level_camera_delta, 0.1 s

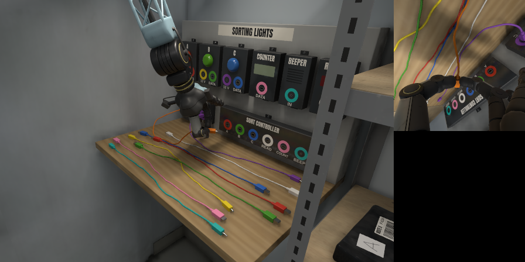R 47 338 789, 42 86 28, 20 -39 90, 6, tips 0 -19 157, 30 126 155, 0 10 160, -30 119 162. Camera 447, 1 40 92, 100 -3 0

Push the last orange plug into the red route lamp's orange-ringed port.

R476479543509482500494t500520488i500501499m500469476r500502498
